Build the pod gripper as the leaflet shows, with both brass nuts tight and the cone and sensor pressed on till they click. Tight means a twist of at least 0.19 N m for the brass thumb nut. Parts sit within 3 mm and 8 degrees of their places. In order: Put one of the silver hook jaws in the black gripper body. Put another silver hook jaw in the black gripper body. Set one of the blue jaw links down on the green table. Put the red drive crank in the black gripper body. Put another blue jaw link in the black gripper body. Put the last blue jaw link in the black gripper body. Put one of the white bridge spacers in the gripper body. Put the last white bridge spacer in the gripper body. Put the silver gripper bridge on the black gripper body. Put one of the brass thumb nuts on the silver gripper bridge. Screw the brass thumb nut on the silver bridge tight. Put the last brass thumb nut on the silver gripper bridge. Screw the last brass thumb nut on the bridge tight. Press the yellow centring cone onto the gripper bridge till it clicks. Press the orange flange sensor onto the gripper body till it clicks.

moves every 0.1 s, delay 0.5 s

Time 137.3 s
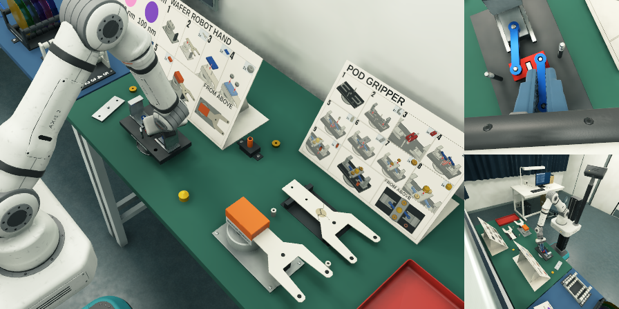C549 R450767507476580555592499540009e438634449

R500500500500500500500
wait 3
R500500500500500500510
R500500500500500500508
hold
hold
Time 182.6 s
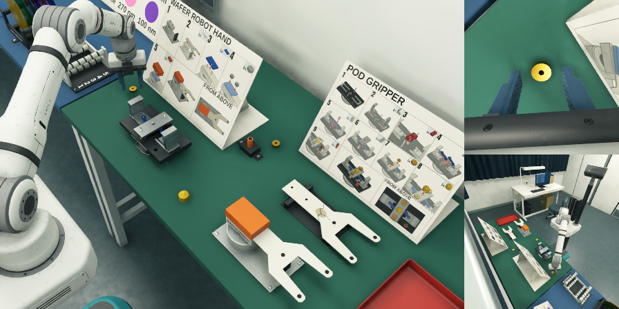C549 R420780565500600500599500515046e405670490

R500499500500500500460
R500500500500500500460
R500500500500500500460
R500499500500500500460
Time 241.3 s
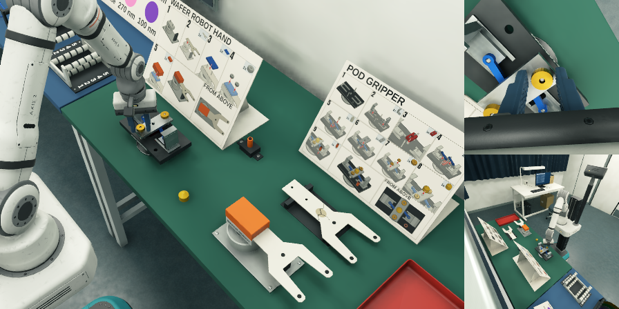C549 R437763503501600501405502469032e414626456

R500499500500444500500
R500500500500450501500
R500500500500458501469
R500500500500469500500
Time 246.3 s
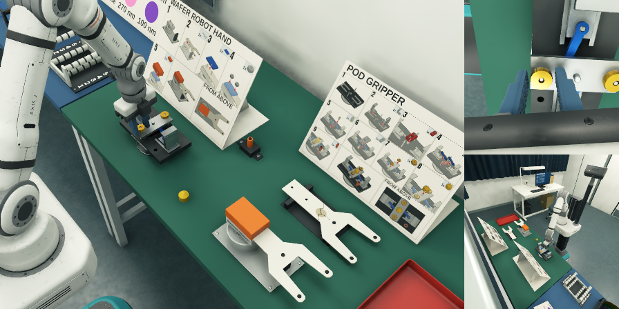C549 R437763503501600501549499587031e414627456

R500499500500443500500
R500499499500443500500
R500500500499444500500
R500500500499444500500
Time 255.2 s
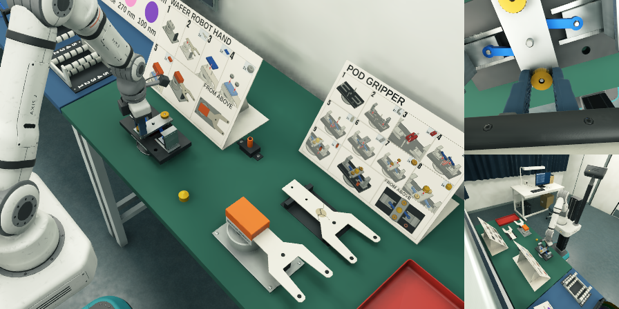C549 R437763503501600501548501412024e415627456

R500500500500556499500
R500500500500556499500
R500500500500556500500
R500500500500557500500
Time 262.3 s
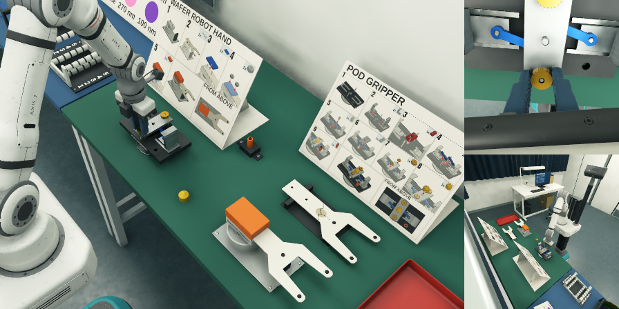C549 R437763503501600501564500423024e414627456

R500501499500557500500
R500501499500557499500
R500501499499557499500
R500501499499557500500
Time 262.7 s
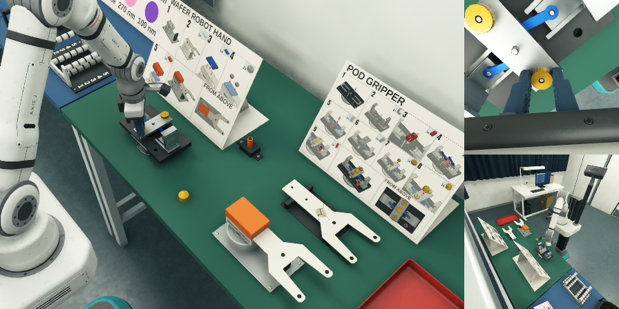C549 R437763503501600501486501401024e414627457

R500501500500557500500
R500501500500557500500
R500501500500557500500
R500501500500556500500
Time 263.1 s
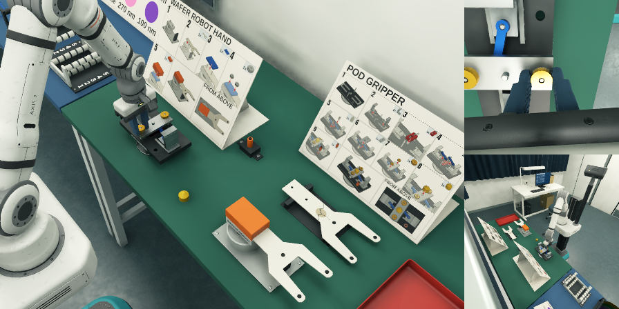C549 R437763503501600501417501444024e414627457

R500501500500556499500
R500501500500557499500
R500501500500557500500
R500501500500557500500
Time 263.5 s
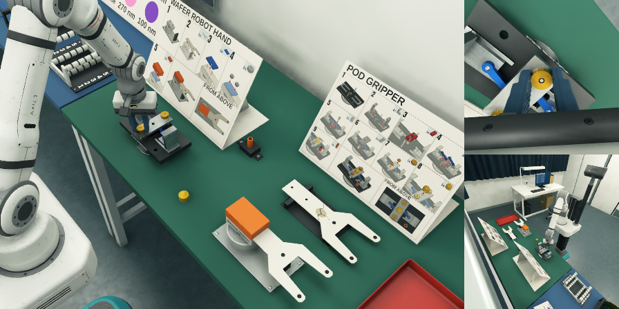C549 R437763503500600500403500524024e415627457

R500501500500557500500
R500501500500557500500
R500501500500557499500
R500501500500557499500
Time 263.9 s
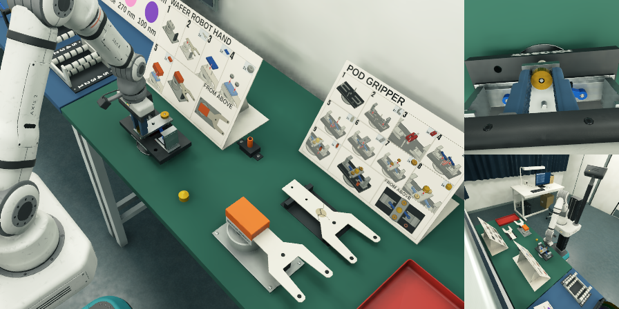C549 R437764503500600501452499588024e415627457

R500501500500557500500
R500501500500557500500
R500501500500554500500
R500500500500479500500
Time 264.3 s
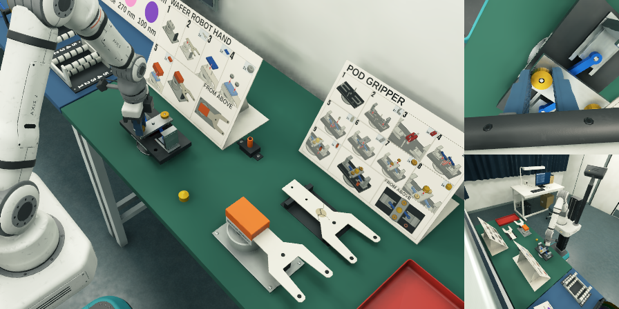C549 R437764503500600501532499595024e415627457

hold
hold
hold
hold
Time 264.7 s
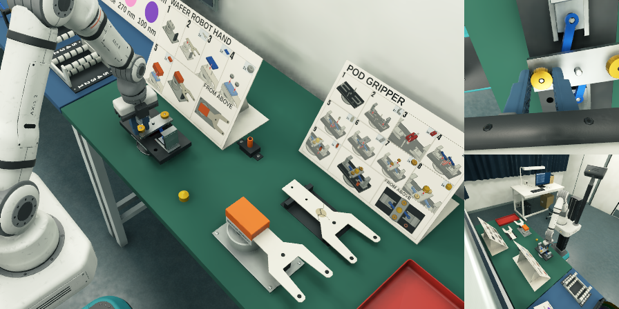C549 R437764503500600502591499540025e415627457

R500499500500508500500
R500499500500516500500
R500499500500519500500
R500499500500516500500
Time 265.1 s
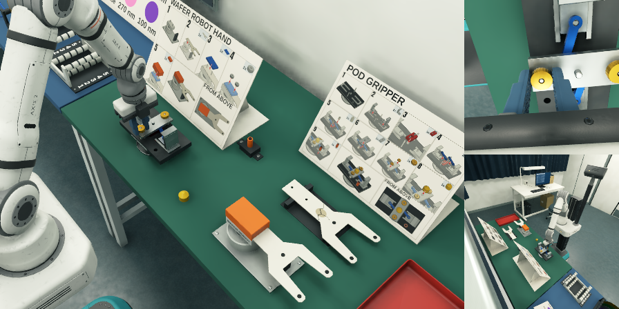C549 R437764503500600501577499564024e415627457

R500499500500510500500
hold
hold
hold
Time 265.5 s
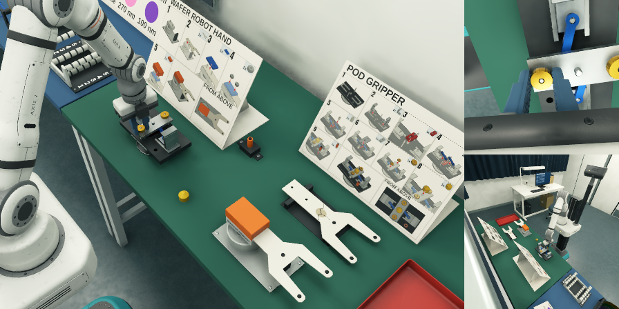C549 R437764503500600501585499553024e415627457

hold
hold
hold
hold
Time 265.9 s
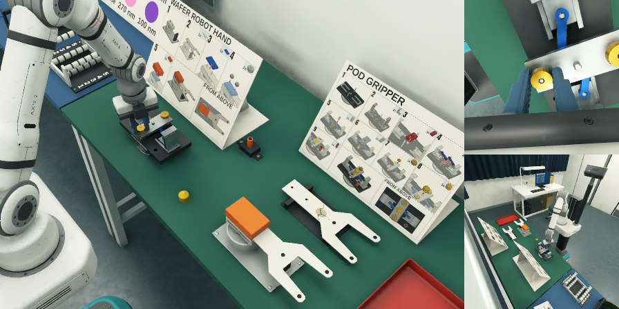C549 R437764503500600501590499543024e415627457

R500499500500500500510
R500499500500500500507
hold
hold
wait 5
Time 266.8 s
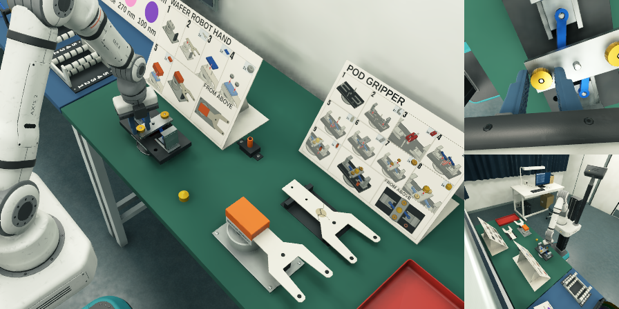C549 R437763503500600501590499543031e415627456

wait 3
R500492500
R500482500
R501473498501500501500
R503469495503500502519
R509474485506500507500
R515482474509500512500
R521490467511502513500
R522495464512503512500
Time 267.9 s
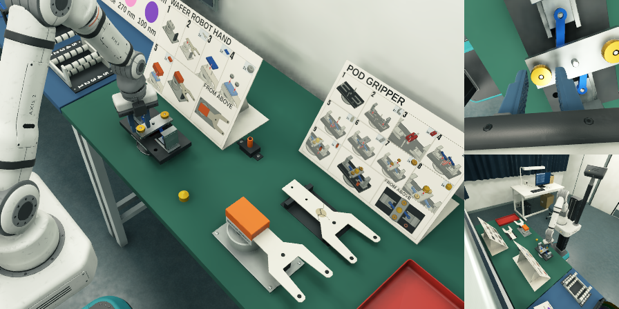C549 R437759503500600502590499543031e413623452

R522499464514505510500
R524502464515506507500
R525504464515508504500
R525507465514509502500
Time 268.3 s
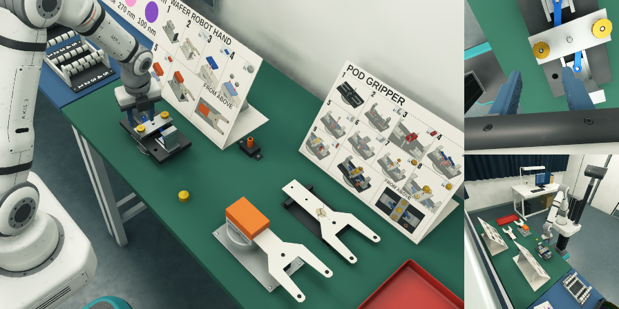C549 R442749495488599512590506543050e418617439

R525511465513510500500
R525515465512510498500
R524521467510510496500
R522525470508509495500
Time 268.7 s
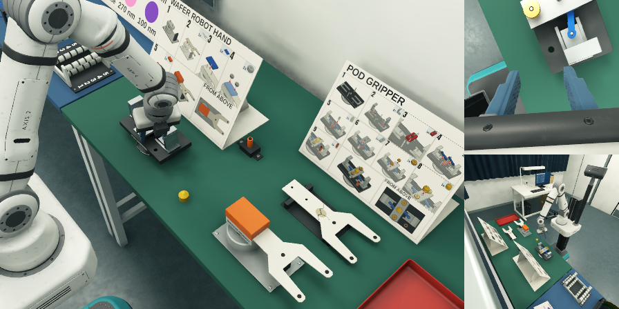C549 R452749479478592533592509537050e428616427

R516528478505507497500
R510526486502504499500
R504521494500502501500
R501515498
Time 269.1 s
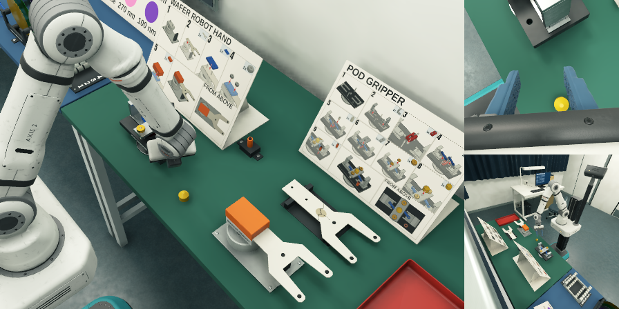C549 R463754463485584553597503524050e441620418

hold
R499502499
hold
hold
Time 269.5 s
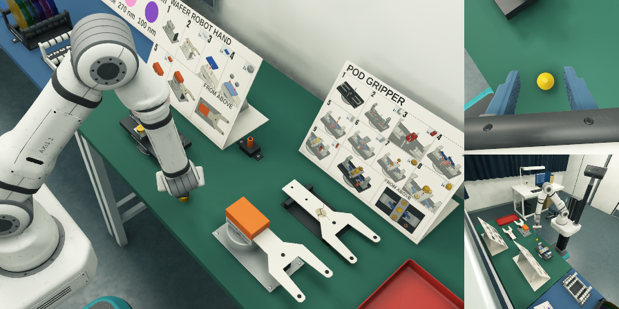C549 R469766455492580559599499515050e453629415

R500507501
R500515503
R500521505
R500523506
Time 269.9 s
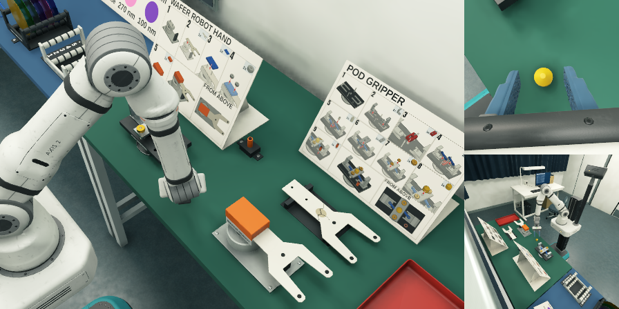C549 R469768454492581559599499515050e454631415

R499520505
R499515503
R500509501
R500505500
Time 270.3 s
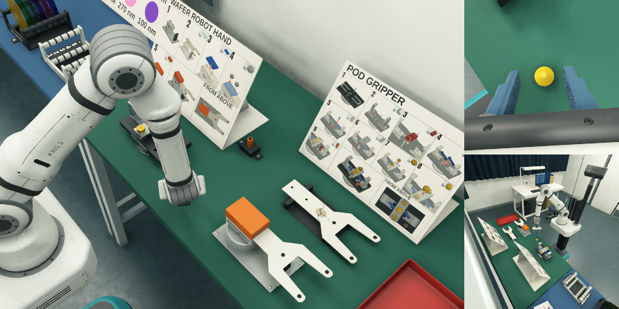C549 R469773455491581559599500515050e458635417

hold
hold
R500500500500500500460
R500500500500500500460
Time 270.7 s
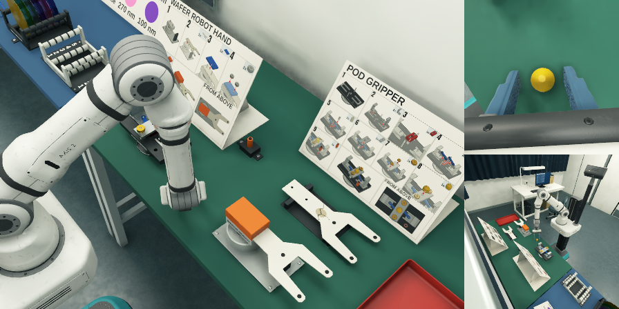C549 R468781457491581559599500515050e463641420

R500500500500500500460
R500500500500500500460
hold
hold
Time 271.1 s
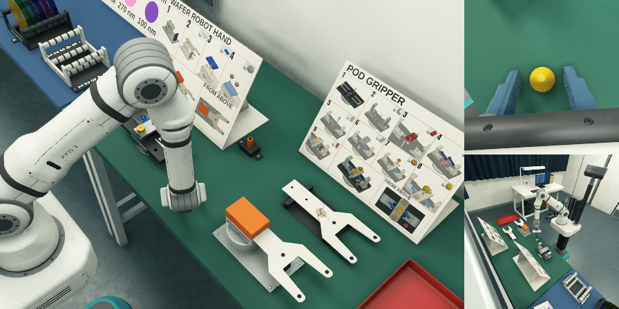C549 R469782457491581559599500515049e463642420

hold
hold
R500491498
R500481497
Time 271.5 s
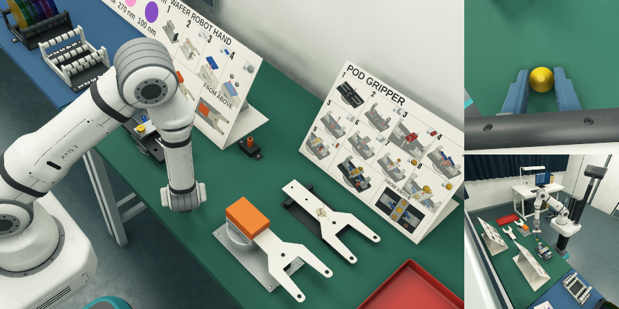C549 R469782457491581559599500515027e464642420

R500471498500501498500
R500464500501502496500
R497458508501502495500
R493455517501503494500
R489459527500504495500
R485466535500504497500
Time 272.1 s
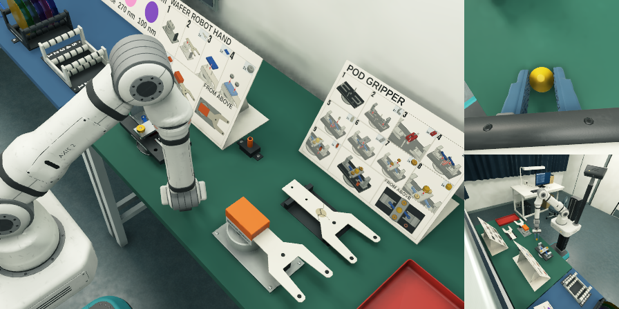C549 R469776456492581559599499515027e458635418

R483474541501503498500
R481481544501503499500
R479486545501503501500
R479490547501503502500
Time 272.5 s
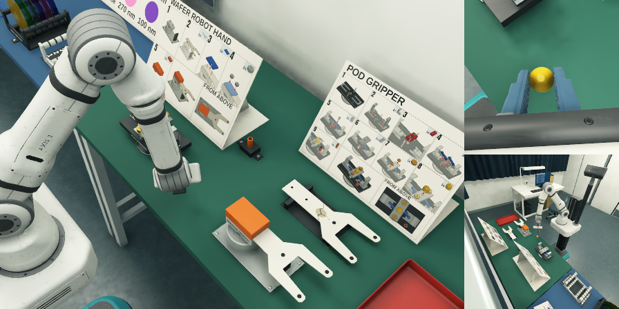C549 R467758461501580559599491510027e440620418

R479494548501504503500
R479499548501504504500
R479504547501505505500
R480510543500506505500
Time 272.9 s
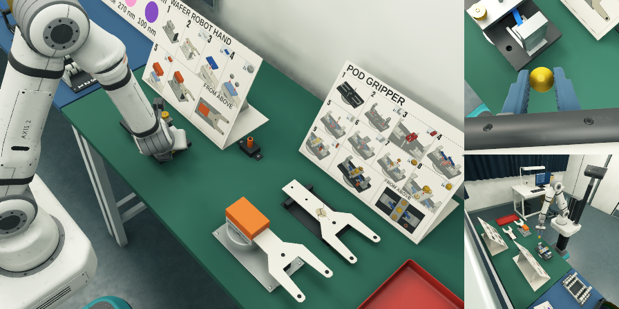C549 R459748479506580560599489505027e426615425

R486518530499506504500
R493524515499504503500
R499522504
R501516500
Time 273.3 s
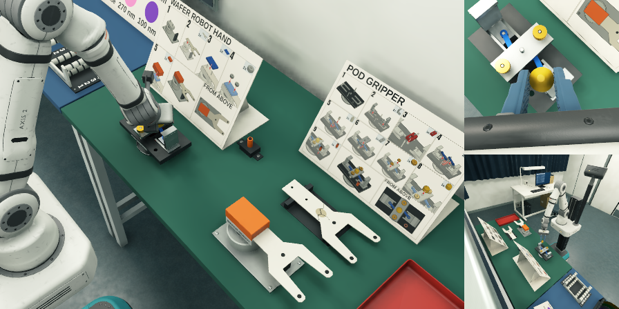C549 R450746500505580560600494499027e420616436

R500508499
hold
hold
R500500499
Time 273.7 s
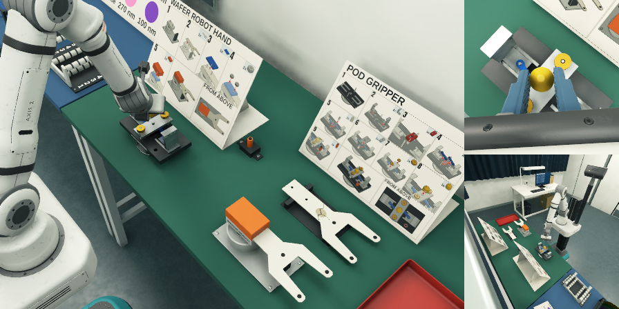C549 R444754511505581559600500492027e421622447

hold
R500502499
R500503498
R500503498
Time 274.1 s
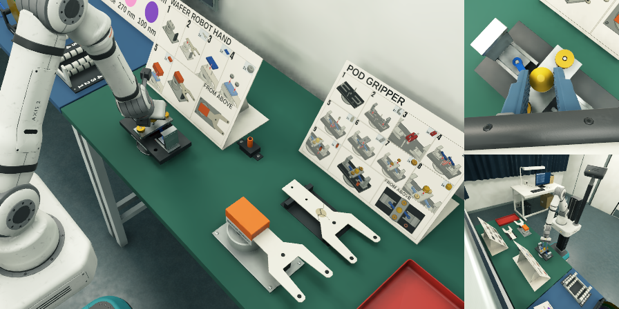C549 R445757511505581559600500492027e422624448

R500503498
R500503499501500499500
R500502500
R500501500500500500500
R500501500
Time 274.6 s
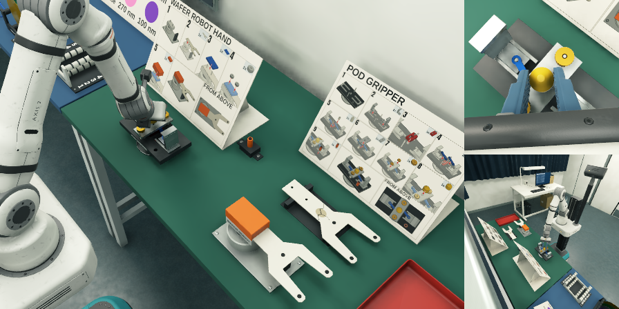C549 R445758510505581559600500492027e423624449

R500502500
R500502500
R500504500
R500504499
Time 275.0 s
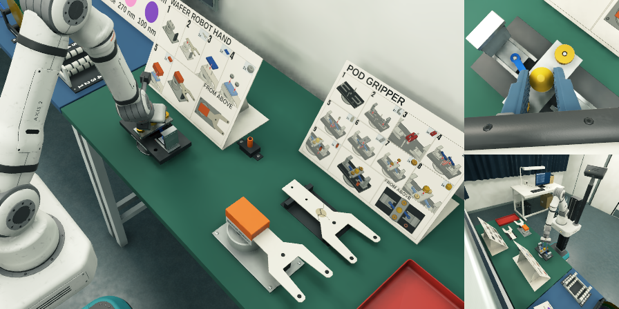C549 R445760510505580559600499492027e423625449

R500504500
R500503500
hold
hold
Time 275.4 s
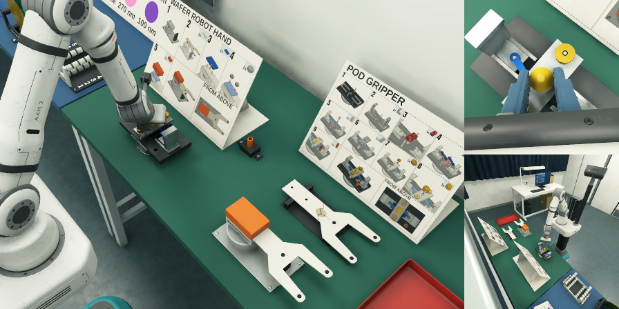C549 R445761510505580559600499492027e424626450

R499503499
R499505499
R499507499
R500508499
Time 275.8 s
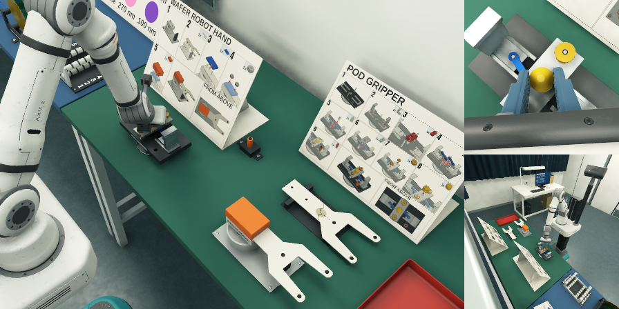C549 R445762510505580560600499492027e424627451

R500509499
R500510499
hold
R500509499
R500506499
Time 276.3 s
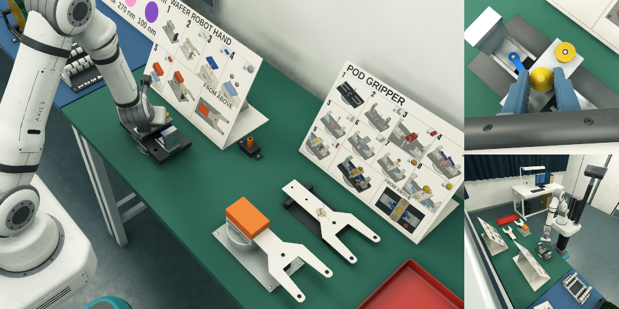C549 R445762510506579561600499492027e425627451

R500503499
R500500499
R500498499
R500497499
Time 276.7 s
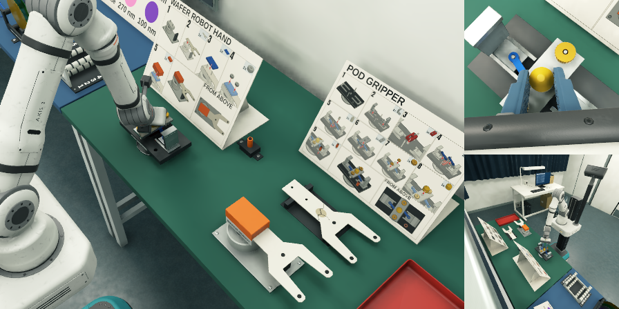C549 R445762510506579561600499492027e425627451

hold
hold
R500499499
hold
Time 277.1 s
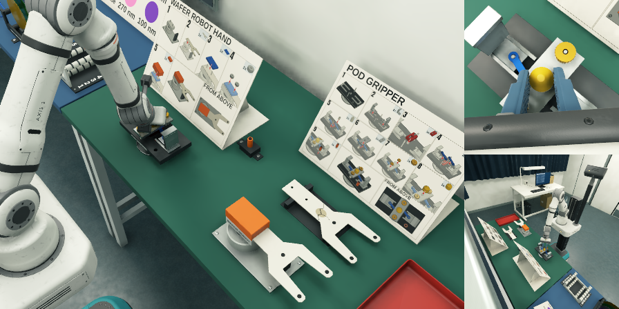C549 R445762510505580560600499492027e424627451

hold
hold
R500500500
hold
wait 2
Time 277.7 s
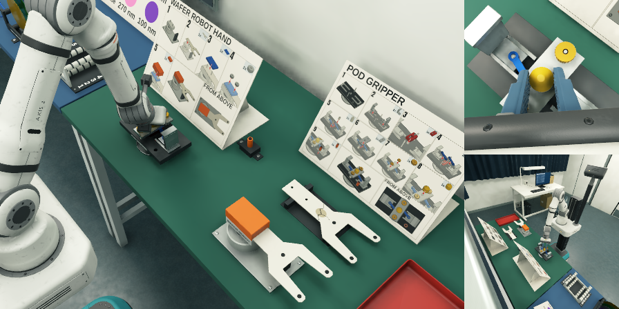C549 R445762510505580559600499492027e424627451

R500500500500500500510
R500500500500500500508
hold
hold
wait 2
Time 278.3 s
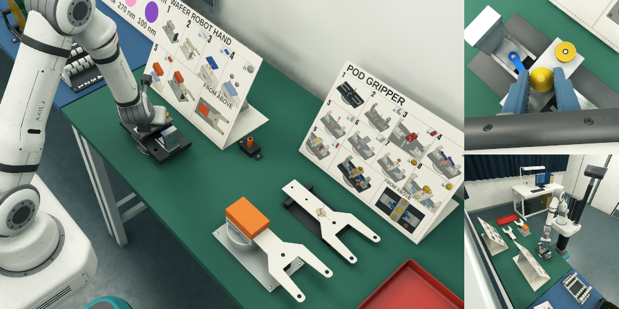C549 R445762510505580559600499492027e424627451

hold
hold
R500494499
R500487499
